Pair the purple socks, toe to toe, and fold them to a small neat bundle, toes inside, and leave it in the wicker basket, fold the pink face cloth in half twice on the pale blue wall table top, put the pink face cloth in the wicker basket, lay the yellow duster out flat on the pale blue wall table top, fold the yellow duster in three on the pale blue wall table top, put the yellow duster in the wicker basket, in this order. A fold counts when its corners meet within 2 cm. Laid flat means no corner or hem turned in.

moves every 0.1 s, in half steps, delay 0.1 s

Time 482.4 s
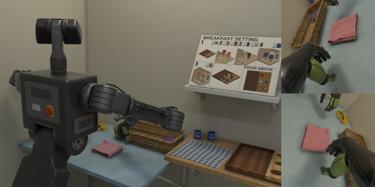C515 R481663606500600500447500585046t515516624i521577625m504577625r488577621l472579609e536603524 L415668652500600500400500505046t515484625i521423625m504423625r487422622l473421609e334582623

R501498496
hold
R504498496500502500500 L501498496t500505500i500495500m500495500r500495500l500495500
R518496486500510500500 L508500491501506499500
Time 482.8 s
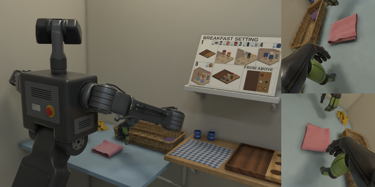C515 R481663606500600500447500585046t515516624i521577625m504577625r488577621l472579609e536603524 L415668652500600500400500505048t515484625i521422625m504422625r487421622l473420609e334582623

R533494476500520500500 L518502486500512497500t500504500
R546492464500528500500 L523502483500518497500m500499500
R555490458500532500500 L527502479500520494500
R558490458500534500500 L529504477500520494500
